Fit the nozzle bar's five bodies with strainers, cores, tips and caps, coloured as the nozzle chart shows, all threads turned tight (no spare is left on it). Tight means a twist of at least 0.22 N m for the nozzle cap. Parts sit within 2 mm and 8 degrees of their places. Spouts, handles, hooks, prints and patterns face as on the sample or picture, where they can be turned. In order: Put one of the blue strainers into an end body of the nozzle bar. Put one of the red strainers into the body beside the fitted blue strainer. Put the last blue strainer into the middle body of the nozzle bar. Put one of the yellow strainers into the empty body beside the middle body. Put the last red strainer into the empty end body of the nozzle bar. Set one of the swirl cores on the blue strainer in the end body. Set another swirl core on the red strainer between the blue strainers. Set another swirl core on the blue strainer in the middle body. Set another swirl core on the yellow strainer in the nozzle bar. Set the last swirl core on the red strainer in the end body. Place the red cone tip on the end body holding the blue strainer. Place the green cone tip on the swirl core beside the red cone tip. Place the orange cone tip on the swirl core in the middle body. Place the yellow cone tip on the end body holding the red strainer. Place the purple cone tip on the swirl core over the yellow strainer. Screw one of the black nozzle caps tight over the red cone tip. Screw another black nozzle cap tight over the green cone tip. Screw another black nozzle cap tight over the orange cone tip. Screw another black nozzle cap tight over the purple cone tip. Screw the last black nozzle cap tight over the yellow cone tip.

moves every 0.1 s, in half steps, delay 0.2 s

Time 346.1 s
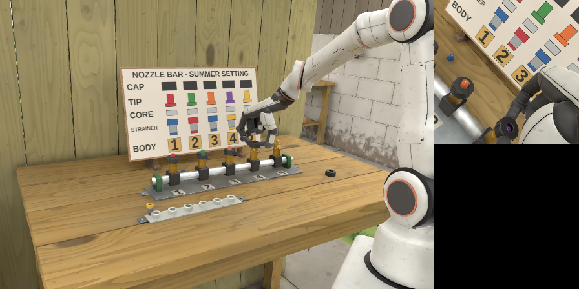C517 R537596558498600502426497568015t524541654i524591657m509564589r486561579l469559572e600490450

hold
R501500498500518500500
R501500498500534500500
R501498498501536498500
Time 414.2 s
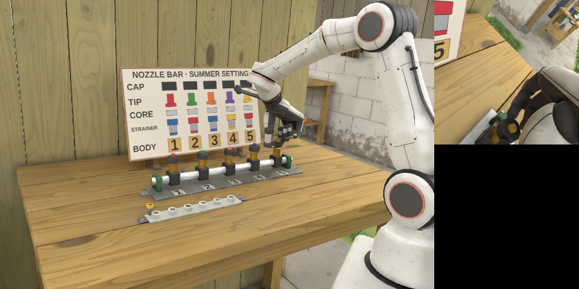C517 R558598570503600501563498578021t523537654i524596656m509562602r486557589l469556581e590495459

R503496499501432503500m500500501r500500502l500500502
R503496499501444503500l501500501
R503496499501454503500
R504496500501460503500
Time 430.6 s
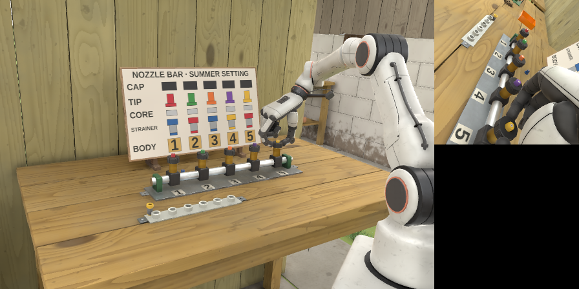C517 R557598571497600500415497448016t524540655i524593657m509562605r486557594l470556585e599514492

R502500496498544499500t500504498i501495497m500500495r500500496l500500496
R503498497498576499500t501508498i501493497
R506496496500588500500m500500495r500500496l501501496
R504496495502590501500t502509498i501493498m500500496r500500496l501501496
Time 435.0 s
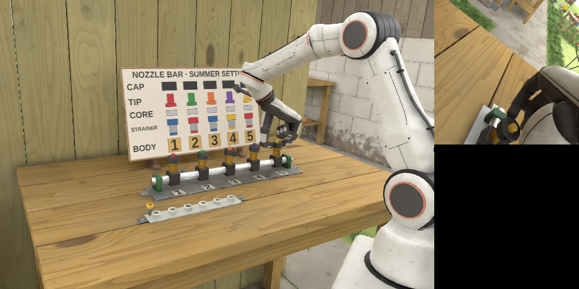C517 R558599570503600500578498563021t523537654i524596656m509562598r486557587l470556579e586498464

R503496499503414503500m500500504r500500503l500500502
R503496499503426503500r500500503l501500502
R503496499501432503500r500500503l501500502
R503496499501442503500r500500503l501500502
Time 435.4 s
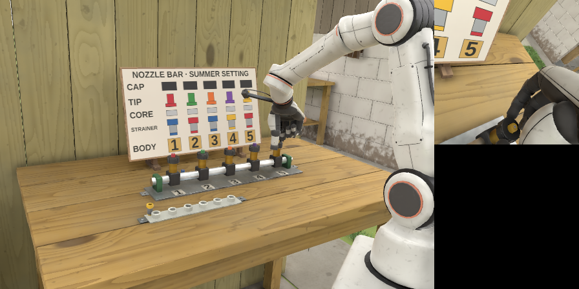C517 R558599570502600502525498597021t524537654i524596656m509562605r486557591l469556581e596491452

R502496501501454503500l500500503
R502496501501460503500
R502496501501464503500
R502498501501466503500
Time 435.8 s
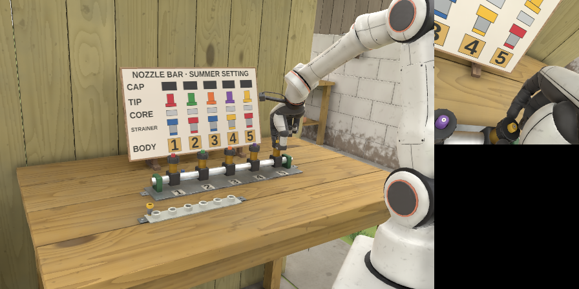C517 R558598570501600502490498600021t524537654i524596656m509562605r486557593l470556584e600490450

R502498501501468503500
R502498501501468503500
R500496500501468503500
R500498500499468502500
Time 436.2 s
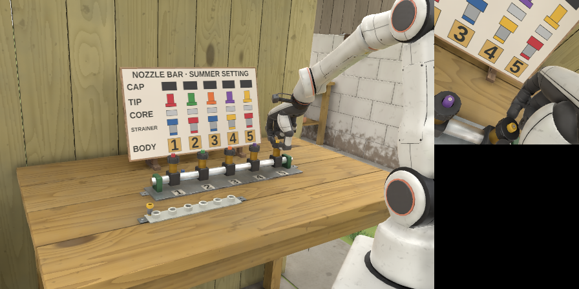C517 R558598571500600502465498594021t524537654i524596656m509562605r486557594l469556584e602490450

R501498498499464502500
R500498500499460502500
R499498502499456502500
R500498500499450502500
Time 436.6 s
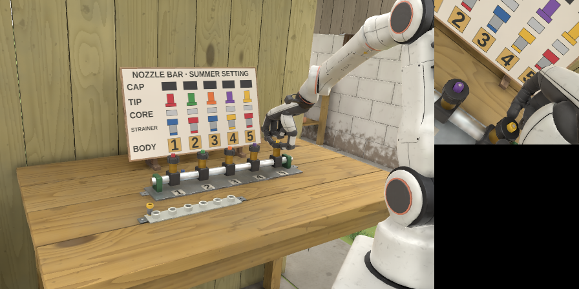C517 R558598571500600502442498581021t524537654i524596656m509562605r486557594l469556584e603491453

R500498500499444502500
R500498500499434502500
R499498502499424502500
R497498501497416501500
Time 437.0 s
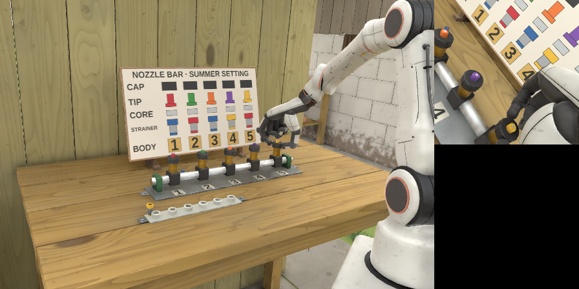C517 R558598571499600502415498552021t524537654i524596656m509562605r486557594l469556584e603494461

R498500499496412500500
R499500497496410500500i500496500
R499500497496412500500i500495500
R499500497496418500500i500495500
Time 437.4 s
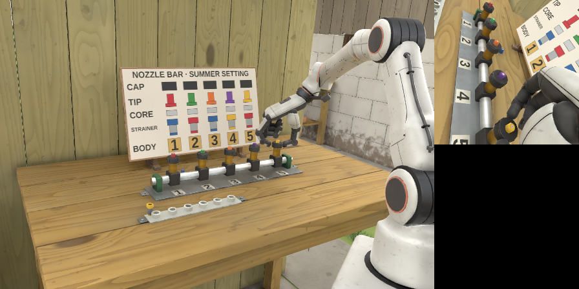C517 R557598571498600501402498481021t524537654i524596657m509562605r486557594l469556584e602506482

R499500497496446500500i500495500
Ri501495500
R503498499496526498500t500501500i500499499
R503500499498566499500t500504499i500497498m500500498r500500498l501500498
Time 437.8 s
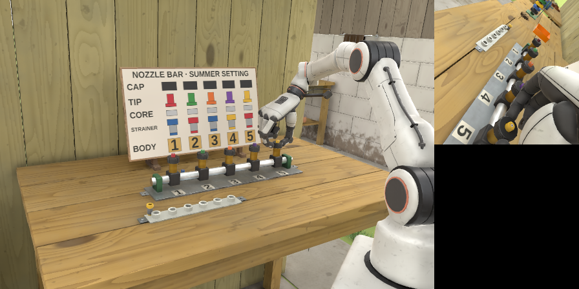C517 R557598571497600500417497444019t524537654i524591657m509562605r486557594l469556585e599515493

R505498498500584500500t501507499i501495497m500499495r500500496l501501496
R506496496502590501500t501508498i501493497
R503496497502590501500m500500495r500500496l501501496
R502494494504588502500t502508498i501492498m500500495r500500496l501501497
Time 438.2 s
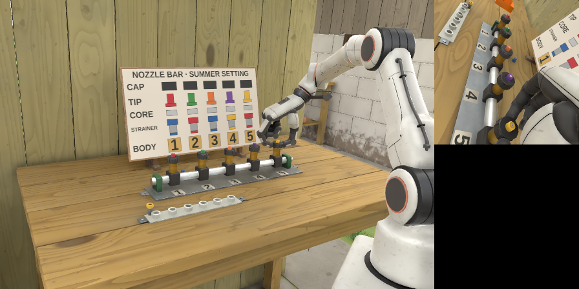C517 R557599571498600499400498498015t523539654i525590656m509561601r486557590l470557581e603504480

R502494494504584500500r500500496l501501497
R502496494504576500500m500500496r499501496l500501497
R501496494504566500500i501492497m500500496r499501496l500500497
R501496494503558499500m500500496r500501496l500501497
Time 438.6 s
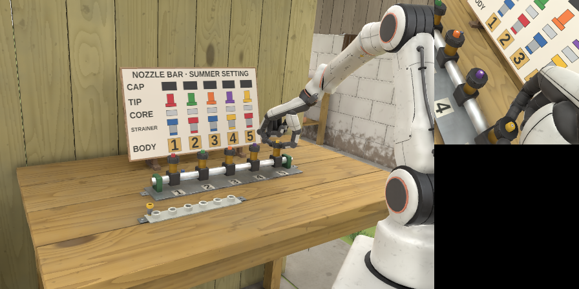C517 R558599571498600500414498551015t523539655i525589657m509561596r486557586l470558578e604496466

R501498494503550499500t502508497m500500496r500501496l500501497
R500498496503544499500
R500496496503538499500m500502498r499502498l500501498
R498496495503534497500
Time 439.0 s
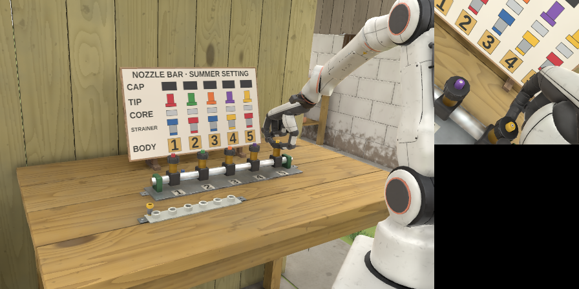C517 R559599571498600501446498584015t523540654i525590657m509562591r486558581l469559574e603491454

R498498495501534498500
R498496495501534498500m500501499r500502499
R497496497501532498500
R497496497503532499500
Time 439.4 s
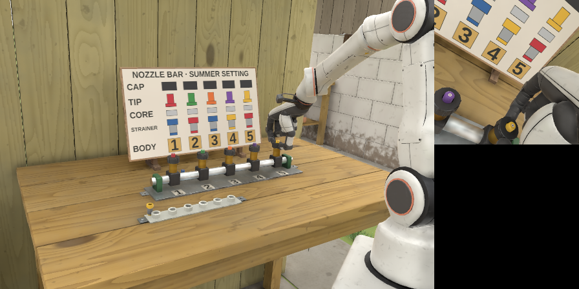C517 R559599571499600502466498594016t523540654i525590657m509563590r486560580l469560573e602490451

R497496497503534499500
R497498497501538498500
R497498497501542498500
R496496498501542498500t502506498i501494497
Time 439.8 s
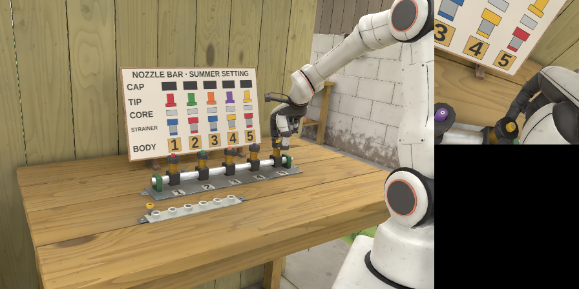C517 R558599571499600503490497599016t523540654i525590657m509564589r486561580l469560572e601490449

R496496498501528498500t501502499i501498499
R496496498501512498500t500499500i500501500
Rt500499500i500501500
R498498499501498498500t500498500i500502500
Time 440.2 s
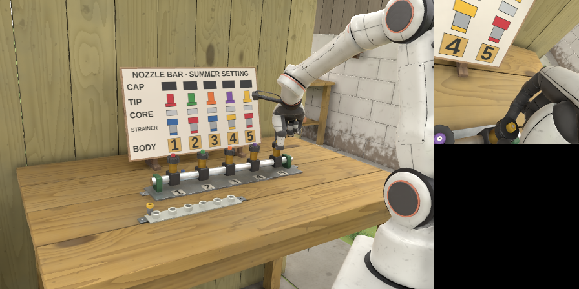C517 R558599570500600503515498599017t522539654i525590657m509564589r486561580l469560572e598491450

R500498500500480500500t500497500i500502500
R501498498500462500500t499495501i499504500
R503498499500456500500t500498500m500500501r500500501l500500501
R503498499500460500500t501501500i499503500m500499507r500500504l500500504
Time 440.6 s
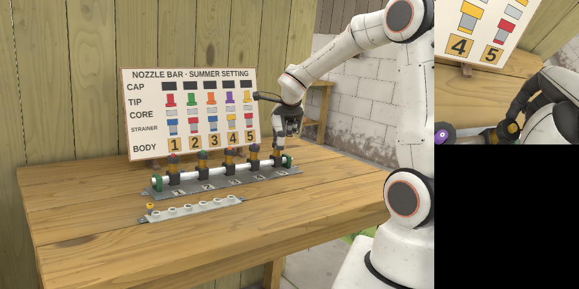C517 R558599571500600503501497600022t522536655i524593657m509564589r486561580l469560572e599490450

R502498501500466500500m500497511r500498505l501497507
R502498501499468502500i500501499m500498511r500497509l501496508
R502498501501468503500t501501500m500500508r500498506l501497506
R503498499501468503500m500501505r499501505l500500502
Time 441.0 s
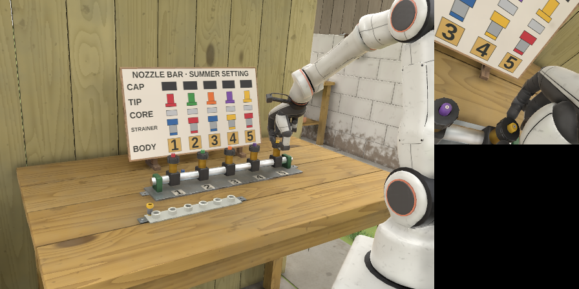C517 R558599571501600502473498596021t523536654i524596657m509561599r486559586l469557579e601490450

R501498498499468502500m500500504r500500503l501500503
R500498500499466502500r500500503
R500498500499462502500
R500498500499460502500r500499502l500500501
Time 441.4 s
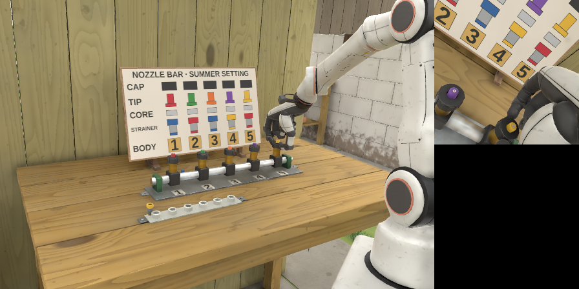C517 R558599571500600502453498588021t523537655i524597656m509562605r486559591l469556583e602491451

R500498500499454502500
R500498500501446503500t500503500i500498500
R500498500499436502500t501505500i501495500
R500498500497428501500
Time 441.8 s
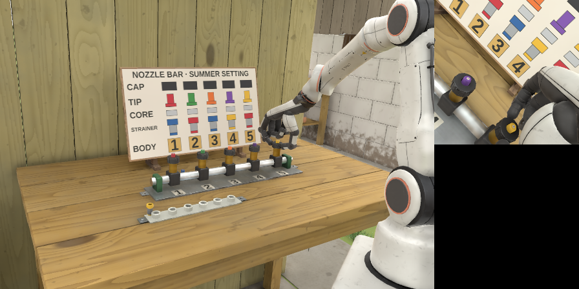C517 R558598571499600503423498564021t524537655i524597656m509561605r486558593l469556584e603493459

R500500500497444503500t500499500i501495500
R500500500497474503500i500495500
Ri499500500
Rt500504499i500498499m500500499r500500499l501500499
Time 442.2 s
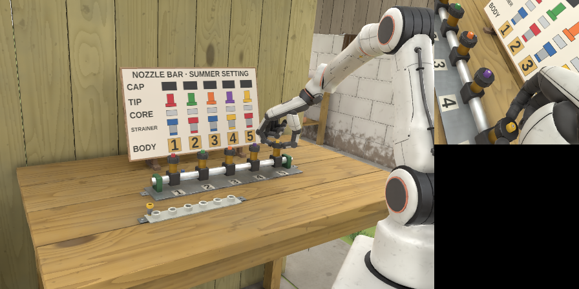C517 R558599571498600502405498531017t525538655i525592656m509561605r486558593l469556584e604497468

R501498498500500500500t500507498i501496498m500499495r500500496l501501496
R501498498t500505498i500497498
Rt500504499i500496499m500500495r500500496l501501496
R501498498500520500500t500507498i501494498m500500495r500500496l501501497
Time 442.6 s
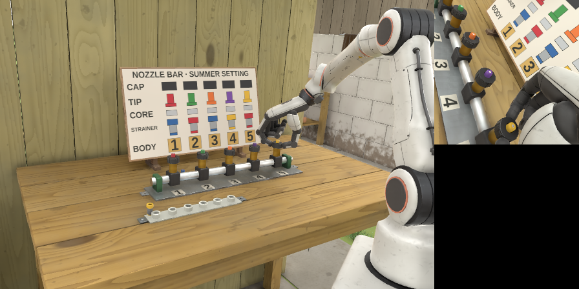C517 R558599571498600501404498530016t524539654i525591656m509561601r486558590l470557581e604498470

R501498498500554500500t501509497i502491497r500500496l501501497
R502498496500570500500t501510497m500500496r500501496l500501497
R502498496502564501500t502512496i502490496m500500496r500501496l500501497
R502498496503556499500t503514495i502488494m500500496r500501496l500501497
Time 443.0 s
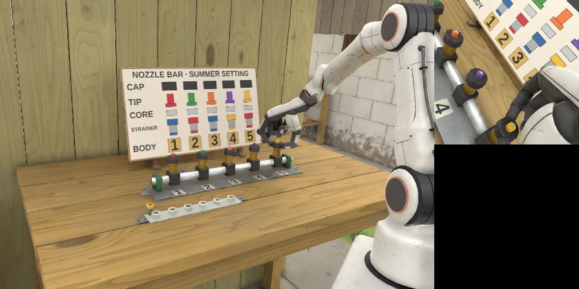C517 R558599571498600501415498553015t524539654i525590656m509561597r486558586l470558578e604495465

R502498496501550498500t503516495i502486494m500501496r499501496l500501497
R500496496501542498500t503518494i502484493l500501497
R500496496503536497500t503520493i503482492m500502498r499502498
R499498497503534497500m500502498
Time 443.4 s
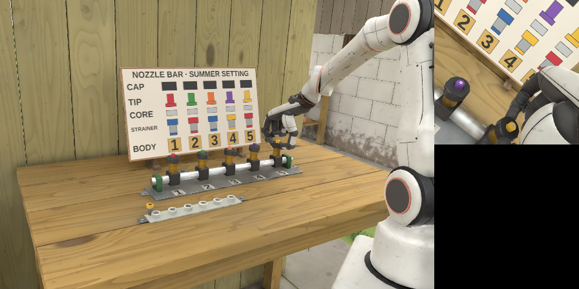C517 R558599571498600501446498584014t524541654i525590656m509562591r486559581l469559573e603491453

R499498497501530498500t504520492i504481491r500502499
R499498497501530498500
R499498497501530498500
R498498499501530498500
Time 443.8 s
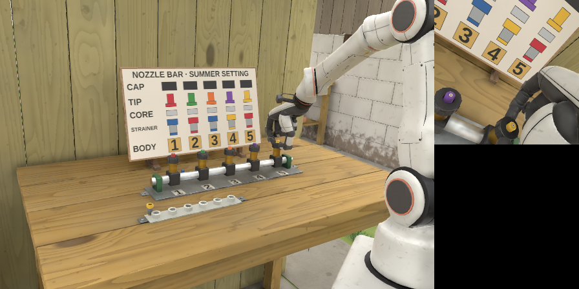C517 R558599571499600502468498595015t523541654i526590656m509564589r486561580l469559572e602490450

R498498499501530498500
R498496499501530498500
R498496499501530498500
R498496499501530498500
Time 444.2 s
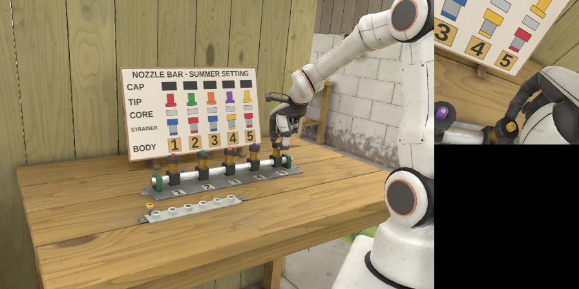C517 R558599571499600502488498599015t523541654i526590656m509564589r486561580l469559572e601490449

R498496499501530498500
R496496498501530498500
R498496499501530498500
R498496499501530498500t507521492i502481491
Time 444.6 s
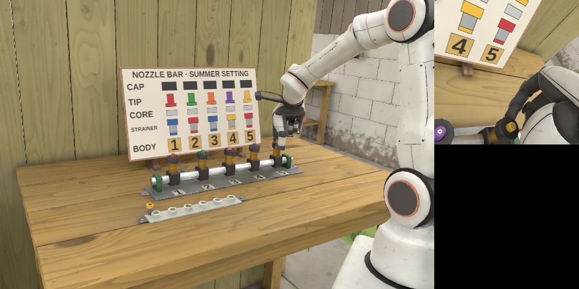C517 R558599570500600502513498599015t522541654i526590656m509564589r486561580l469559572e599491450

R498496499501530498500
R498496499501530498500
R498496499501530498500
R498498499501532498500
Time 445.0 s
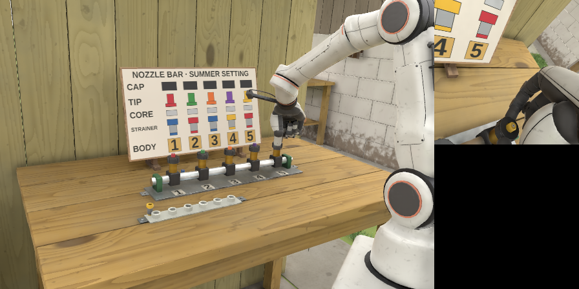C517 R558599570500600502535498594015t523541655i525590656m509564589r486561580l469559572e596492452

R498498499499532497500
R498496499498532499500
R498498499500532500500
R498498499501532498500
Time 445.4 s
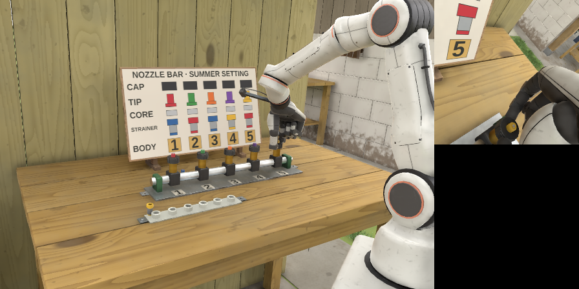C517 R558599570501600502555498583015t522541655i525590656m509564589r486561580l469559572e592493456

R499498497499526497500
R499498497498518499500
R501498498500514500500
R501498498500512500500
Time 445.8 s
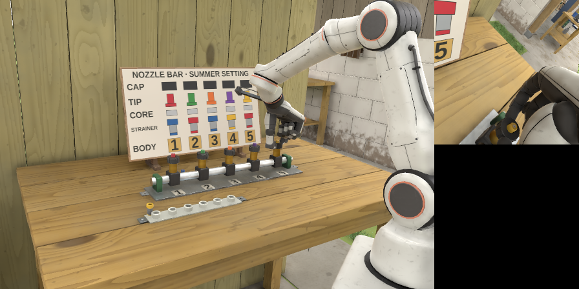C517 R558599570502600502568497573014t522541655i525590657m509564589r486561580l469559572e589495459

R501498498498512499500
R501498498498514499500t509521492
R499498497500514500500
R501498498499512502500
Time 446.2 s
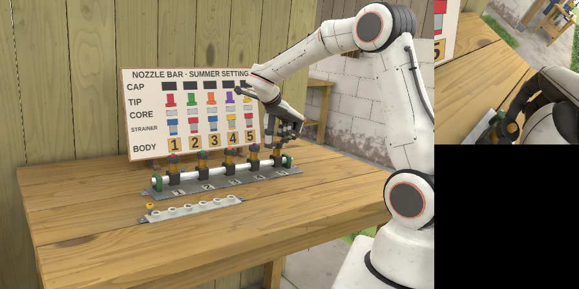C517 R558599570503600502574497567014t522541655i525590657m509564589r486561580l469559572e587497462

R501498498499512502500
R501498498500500500500
hold
hold
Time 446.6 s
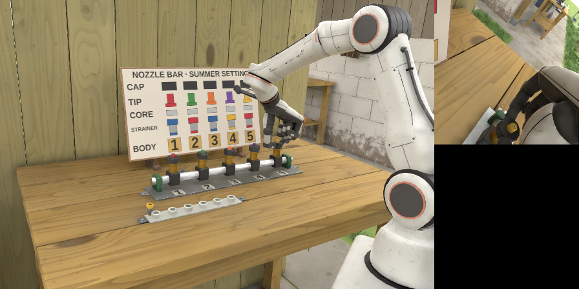C517 R558599570502600502577497563015t522541655i525590657m509564589r486561580l469559572e586497463

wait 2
Rt507518493i502483492
R501496498t503507497i501493497
Rt500499500i501500500
R501496498t500499500i500501500
Rt500498500i500502500
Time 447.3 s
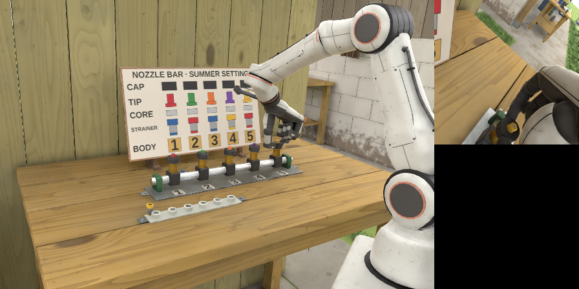C517 R558599570502600502576497565015t523541655i525590657m509564589r486561580l469559572e587497462

Rt500498500i499502500
Rt500496500i499504500m500500501r500500501l500500501
Rt500492500i498509499m500499507r500498506l500499502
Rt501495500i499507499m500497510r500498505l501497507
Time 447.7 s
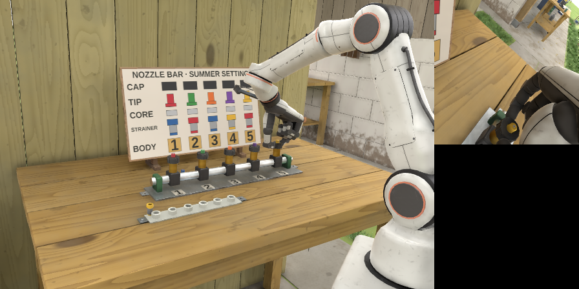C517 R558598570502600502576497565019t522538655i525593657m509564589r486561580l469559572e587497462

Rm500498511r500498509l501498504
R501494498m500500508l501498507
R501478498t497495508i498505509m500501506r500499507l501499506
R502458496t497492515i498511519r500499504l501499506
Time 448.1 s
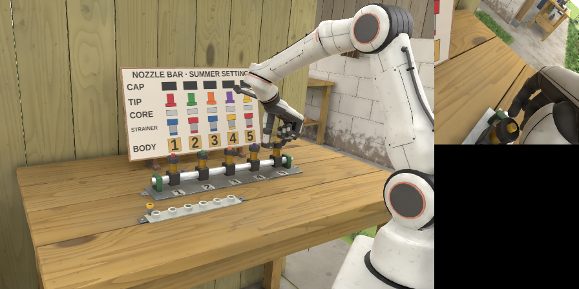C517 R558598570502600502576497564027t523532655i524601656m509561599r486559586l469557578e587497462

R506436485t499490519i499507517m500500502l500500503
R511426470t500491513r500500501l500500501
R516430452t501492507i500501503r500500501
R519444441t500495502
